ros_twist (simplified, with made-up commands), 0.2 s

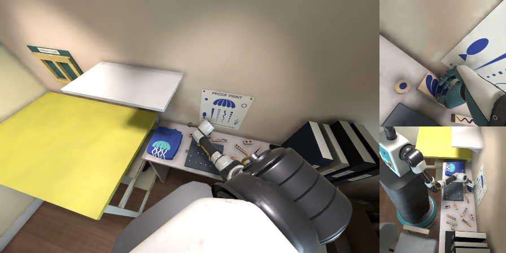R 451 -447 33, 0 -1 -100, 68 -74 1, 20, tips 15 29 124, 24 65 125, 6 64 125, -10 40 66, -21 39 60. Base. Head -34 52. Camera 56 -47 806, 51 -35 -79, -57 -82 0

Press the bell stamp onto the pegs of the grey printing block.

twist: {linear: {x: -0.023, y: 0.031, z: -0.001}, angular: {x: 0.00, y: 0.00, z: 0.00}}
gripper: {position: 0.020}
thumb: {thumb_x: 0.000, thumb_y: 0.000, thumb_z: 0.000}
index: {index_x: 0.000, index_y: 0.000, index_z: 0.000}
middle: {middle_x: 0.000, middle_y: 0.000, middle_z: 0.000}
ring: {ring_x: 0.000, ring_y: 0.000, ring_z: 0.000}
little: {little_x: 0.000, little_y: 0.000, little_z: 0.000}
cmd_vel: {linear: {x: 0.000, y: 0.000}, angular: {z: 0.00}}
head: {pan: 0.00, tilt: 0.00}
